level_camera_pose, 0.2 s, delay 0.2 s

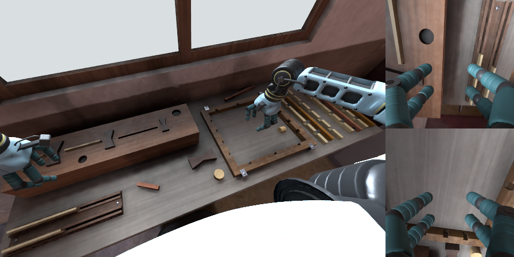R 265 472 373, -5 100 -1, 50 2 -87, 46, tips 19 -31 131, 19 31 131, -19 31 131, -19 -31 131. L -421 408 145, 0 100 0, 40 0 -92, 49, tips 19 33 131, 19 -32 131, -19 -32 131, -19 32 131. Base. Head -20 54. Camera 570, 0 81 58, 100 0 0
R566618343495600499550502413046t500500500i500500500m500500500r500500500 L395602286500600500540500408049t500500500i500500500m500500500r500500500 B500500500 E500500

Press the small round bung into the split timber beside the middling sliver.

R594623347495600499533501406046 Li500499500m500499500
